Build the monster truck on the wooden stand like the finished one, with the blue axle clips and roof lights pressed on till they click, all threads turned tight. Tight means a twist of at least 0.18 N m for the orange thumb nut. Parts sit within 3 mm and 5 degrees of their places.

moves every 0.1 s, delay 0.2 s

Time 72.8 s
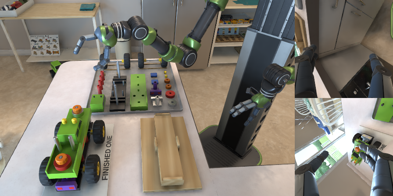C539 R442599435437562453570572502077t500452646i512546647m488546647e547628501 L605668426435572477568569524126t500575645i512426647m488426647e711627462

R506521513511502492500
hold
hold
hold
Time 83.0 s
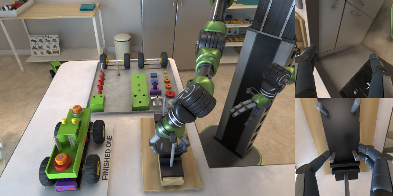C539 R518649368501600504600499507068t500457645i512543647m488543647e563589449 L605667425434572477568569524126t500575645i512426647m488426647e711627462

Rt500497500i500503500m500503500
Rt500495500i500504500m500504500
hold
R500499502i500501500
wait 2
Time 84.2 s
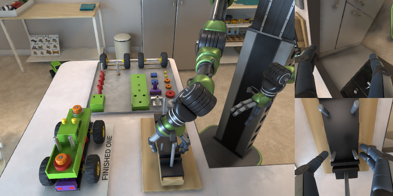C539 R518647368501600504600499507078t500452645i512547647m488547647e563587449 L605666425434572477568569524126t500575645i512426647m488426647e711625462

R500468502e499473499 L500468501e498476501
R500470502e499473499 L500471501e498476501
R500473502e500473499 L500473501e498476501
R500474502e500473499 L500474502e499475500
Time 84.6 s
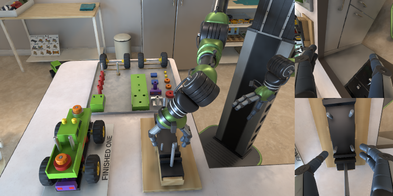C539 R518638368501600504600499507078t500452645i512547647m488547647e563579449 L606656425434572477568569524126t500575645i512426647m488426647e711617462

R500473502e500472499 L500474502e499475500
R501472502e500472499 L500473502e499475500
R501474502e500472499 L500475501e499475501
R501474502e500472499 L500474501e499475501
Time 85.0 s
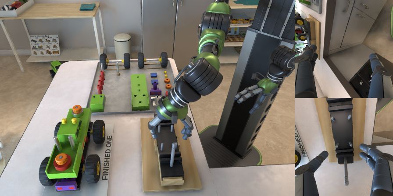C539 R518627368501600504600499507078t500452645i512547647m488547647e563568449 L605646425434572477568569524126t500575645i512426647m488426647e711606462

R500474502e499472499 L500474502e499474501
R500473502e499472499 L500474502e499474501
R500472502e499472499 L500473502e499474501
R500472502e500472499 L500473502e499474501
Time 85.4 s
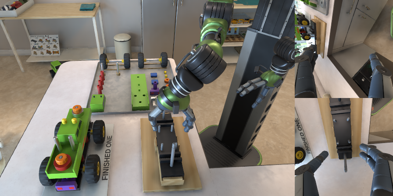C539 R518619368501600504600499507078t500452645i512547647m488547647e563561449 L605638425434572477568569524126t500575645i512426647m488426647e711599462

R500472502e500472499 L500473502e499474501
R500473502e500472499 L500473502e499474501
R500474502e500472499 L500474501e499474501
R501475502e500471499 L500475501e499474502
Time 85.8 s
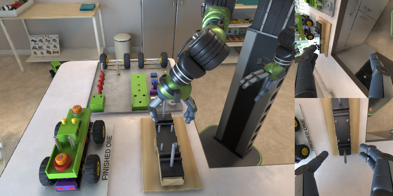C539 R518610368501600504600499507078t500452645i512547647m488547647e563552449 L605628425434572477568569524126t500575645i512426647m488426647e711589462

R501478502e500471499 L500479501e500473502
R501484502e500477499 L500485502e500479501
R500491502 L501491502
hold
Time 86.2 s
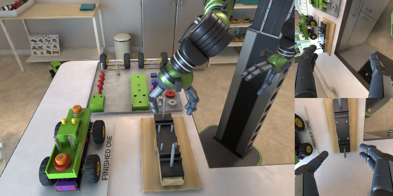C539 R518601368501600504600499507078t500452645i512547647m488547647e563542449 L605620425434572477568569524126t500575645i512426647m488426647e711580462

hold
hold
hold
R494501514501501500500 L500499502
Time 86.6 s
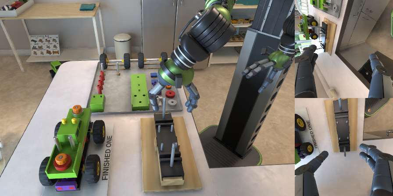C539 R518599368501600504600499507078t500452645i512547647m488547647e563539449 L606618425434572477568569524126t500575645i512426647m488426647e711577462

R487504527503501500500t500505501i500497500m500496500
R479509543505501500500t500513501i500489500m500488500
R473511553506500500500i500489500
R470513558507500501500t500511500i500488500m500488500
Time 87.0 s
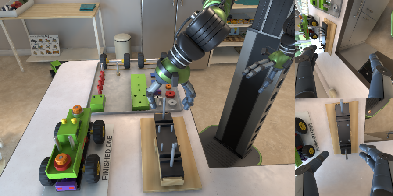C539 R515600373501600506600499506074t500454645i512545647m488545647e562543452 L606618425434572477568569524126t500575645i512426647m488426647e711577462

R469513560507500501500t500504499i500497499m500497499
R470512559507500501500t500514497i500489498m500489498
R470513559508500500500t500504499i500497499m500497499
R470513559508500500500t500513497i500489498m500489498
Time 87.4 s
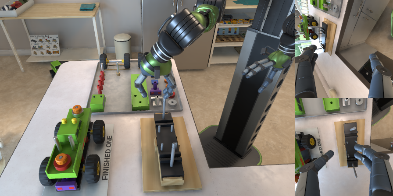C539 R505605393500599514600499506051t500466645i512534647m488534646e560557463 L605618426434572477568569524126t500575645i512426647m488426647e711577462

R470513559508500501500t500495501i500501501m500502501
R470513559507500501500
R470513559507500501500
R470513559507500501500t500497501
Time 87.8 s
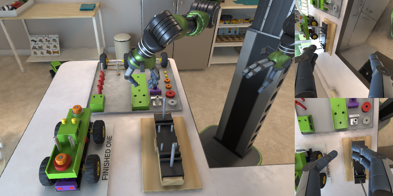C539 R492610416499597524600499506041t500471645i512529646m488529646e556569476 L605618425434572477568569524126t500575645i512426647m488426647e711577462

R470513559507500501500i500501500
R470513559507500500500
R470513559508500500500
R470513559508500501500
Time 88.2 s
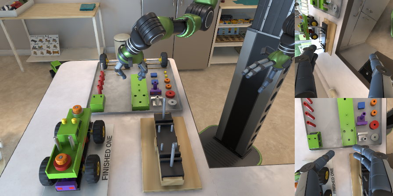C539 R483615434499595531600499506046t500468646i512530647m488531646e555573484 L605618426434572477568569524126t500575645i512426647m488426647e711577462

R470513559508500501500
R470513558507500501500
R470513558507500501500
R470513559507500501500
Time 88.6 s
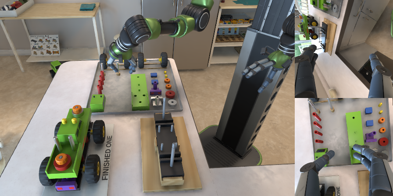C539 R472619455499592540600499506046t500468646i512531647m488531646e553577492 L605618426434572477568569524126t500575645i512426647m488426647e711577462

R470513559507500501500
R470513559507500501500
R471513558507500501500
R470513558507500501500
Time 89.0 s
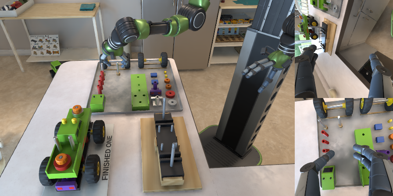C539 R461624475498588547600499505046t500468646i512531647m488531646e550579500 L605618426434572477568569524126t500575645i512426647m488426647e711577462

R470513558507500501500
R470513558507500501500
R471513558507499501500
R471513558507499501500
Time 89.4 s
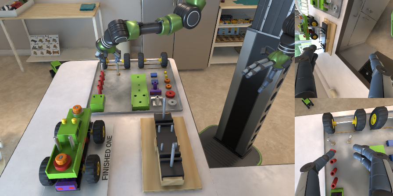C539 R450629496498584554600499505046t500468646i512531647m488531646e546579506 L605618426434572477568569524126t500575645i512426647m488426647e711577462

R472512556507500501500
R476510548506500501500
R482508537505500501500
R489504522
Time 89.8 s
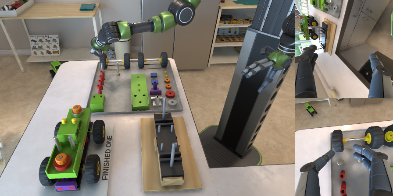C539 R439634516497579561600499505046t500468646i512531647m488531646e539576511 L605618426434572477568569524126t500575645i512426647m488426647e711577462

R496501510
hold
hold
hold
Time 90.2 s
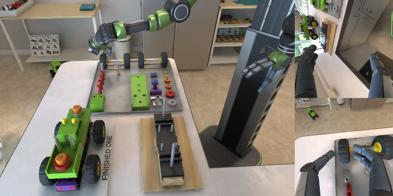C539 R435636524497577564600500505046t500468646i512531647m488531646e535574513 L605618426435572477568569524126t500575645i512426647m488426647e711577462

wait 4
R502499499
hold
R502499499
hold
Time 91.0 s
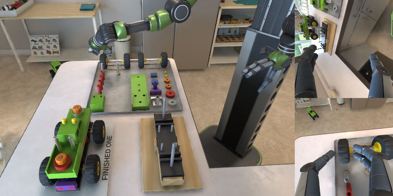C539 R435636524497577564600500505046t500468646i512531647m488531646e535574513 L605618426435572477568569524126t500575645i512426647m488426647e711577462

hold
R501508498500499500500
R501516497t500504500i500496500m500496500
R501522497t500505500i500495500m500495500
R501521498500499500500t500505500i500495500
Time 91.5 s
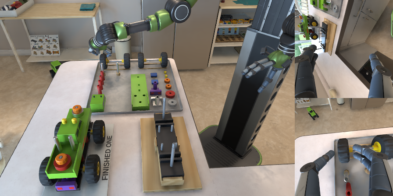C539 R435636523497577564600500505046t500468646i512531647m488531646e535574513 L605618426435572477568569524126t500575645i512426647m488426647e711577462

R501514499t500505500i500495500m500495500
Rt500505500i500495500m500495500
Rt500505500i500495500m500495500
Rt500501500i500495500m500495500
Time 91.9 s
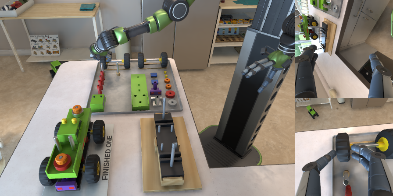C539 R435644523496576564600500507035t500474646i512525647m488526646e532571512 L605618426435572477568569524126t500575645i512426647m488426647e711577462

Rt500501500i500499500m500500501
Rt500511497i500493498m500493498
Rt500521492i500486495m500486495
Rt500527487i500479492m500480492
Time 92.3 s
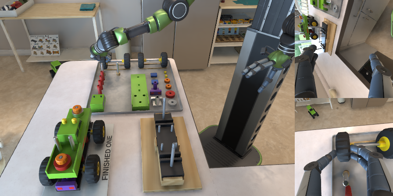C539 R435644522496577564600500507030t500475646i512522647m488522647e532571512 L605618426435572477568569524126t500575645i512426647m488426647e711577462

hold
Rt500525489i500478492m500479492
hold
hold
R501485501500502500500
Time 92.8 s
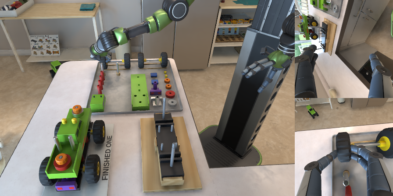C539 R435644522496577564600499507026t500479645i512522647m488522646e532571512 L605618426435572477568569524126t500575645i512426647m488426647e711577462

R501470499500505500500
R504453493499507500500
R509445483497507500500
R517448469495505500500
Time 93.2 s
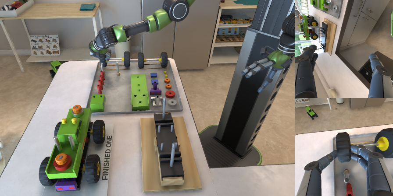C539 R435638522498577564600500503026t500479644i512522647m488522646e533572512 L605618426435572477568569524126t500575645i512426647m488426647e711577462

R524459456493503500500
R529473447492501500500
R531481443491500500500
R532486441491499499500
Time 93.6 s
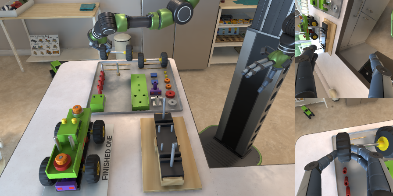C539 R441622511501581559600500498026t500479644i512522647m488522646e537575510 L605618426435572477568569524126t500575645i512426647m488426647e711577462

R532487441491499499500
R531488441491499500500
R531488441490499500500
R531488441490499500500
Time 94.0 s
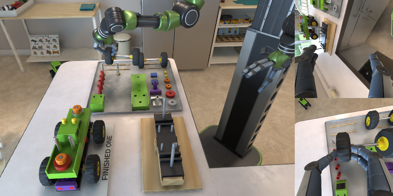C539 R453617487500588548600500499026t500479644i512522647m488522646e545577503 L605618426435572477568569524126t500575645i512426647m488426647e711577462

R532488441490499499500
R532488441490498499500
R531487441490498499500
R531487442490498499500
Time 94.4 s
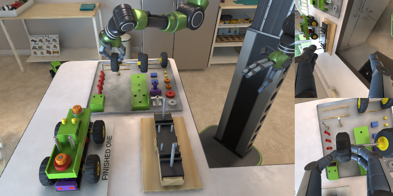C539 R463614469500592539600500500026t500479644i512522647m488522646e548577499 L605618426435572477568569524126t500575645i512426647m488426647e711577462

R531488442490499499500
R531488442490499500500
R531488442490499500500
R531488441490498499500
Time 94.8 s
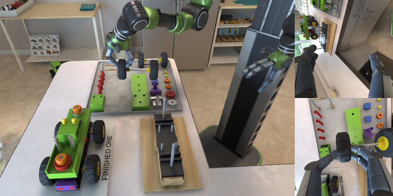C539 R473610447499596527600500503026t500479644i512522647m488522646e551576493 L605618426435572477568569524126t500575645i512426647m488426647e711577462

R532488442490498499500
R531488442490498499500
R531489442490499499500
R531494442490499499500
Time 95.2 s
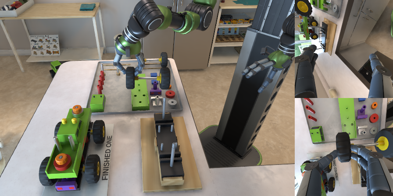C539 R486605423499599514600500505026t500479644i512522647m488522646e554572483 L605618426435572477568569524126t500575645i512426647m488426647e711577462

R530502444491499499500
R526521453492499499500
R519540465494499499500
R512556481496499500500t500524491i500477491
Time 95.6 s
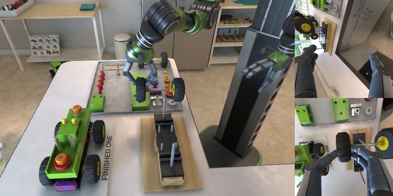C539 R495605405500600505600500506026t500479644i512522647m488522646e556569476 L605618426435572477568569524126t500575645i512426647m488426647e711577462

R505561493
R502556500
R500544502
R500526502
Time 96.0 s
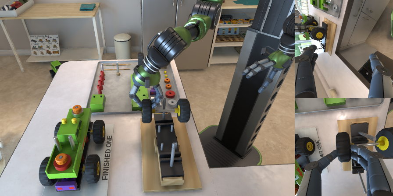C539 R499624398500600501600500507026t500479645i512522647m488522646e559568474 L606618425434572477568569524126t500575645i512426647m488426647e711577462

hold
hold
hold
R500499502499500499500
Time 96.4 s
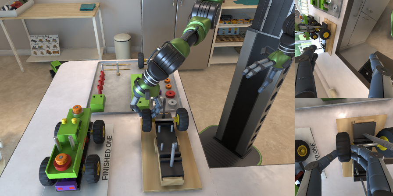C539 R499633398500600501600500507026t500479645i512522647m488522646e559568474 L605618425434572477568569524126t500575645i512426647m488426647e711577462

hold
hold
hold
R501498501
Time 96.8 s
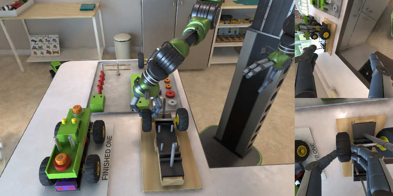C539 R499633398500600500600500507026t500479645i512522647m488522646e559568474 L605618426434572477568569524126t500575645i512426647m488426647e711577462

hold
R501500501500500499500
R500502502501500497500
R500504502501500496500
R500506502
R500507502
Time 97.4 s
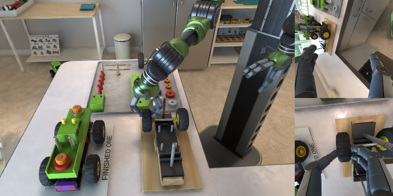C539 R499634398502600500600498507026t500479645i512522647m488522646e558568474 L606618426434572477568569524126t500575645i512426647m488426647e711577462

R500507501
R500507501
R501507501
R501506502t500523490m500478491
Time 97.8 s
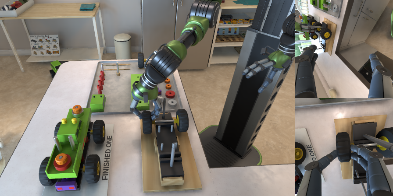C539 R499637398504600501600496507026t500479645i512522647m488522646e557566473 L605618425434572477568569524126t500575645i512426647m488426647e711577462

hold
hold
hold
hold
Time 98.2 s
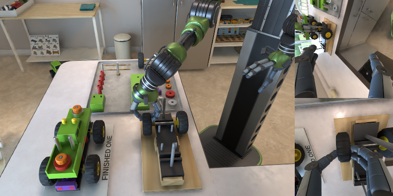C539 R499639398504600501600496507026t500479645i512522647m488522646e557566472 L605618425434572477568569524126t500575645i512426647m488426647e711577462

hold
hold
R500499502
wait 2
Rt500512496i500488496m500488496
R501498502t500500501i500499500m500499500
R501498502500501500500t500499500i500501500m500501500
Rt500498500i500503500m500503500
R501499501t500497500i500504500m500504500
R501497501t500496500i500505500m500504500
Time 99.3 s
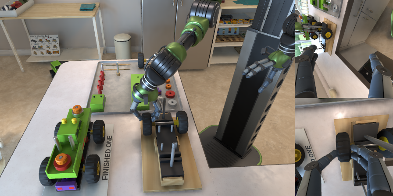C539 R499639398504600501600496507029t500477646i512523647m488523647e557566473 L605618426434572477568569524126t500575645i512426647m488426647e711577462

R501486501t500495500i500503500
R500472502i500503500m500503500
R501456506501500500500t500495500i500503500m500504500
R502447513502500500500
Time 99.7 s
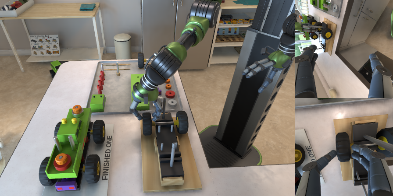C539 R499638398504600501600496506038t500473645i512528647m488527647e557566473 L605618425434572477568569524126t500575645i512426647m488426647e711577462

R506452528505500500500
R509464543508500501500
R512483555511500501500
R513497561513500501500
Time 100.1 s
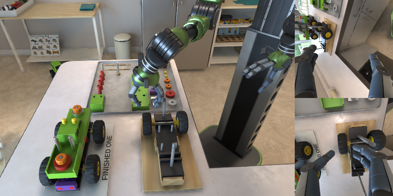C539 R499621402503600503600496506045t500468645i512530647m488531647e559570476 L605618425434572477568569524126t500575645i512426647m488426647e711577462

R513507564513500501500
R513510564513500501500
R513511564513500501500
R513511563513500501500
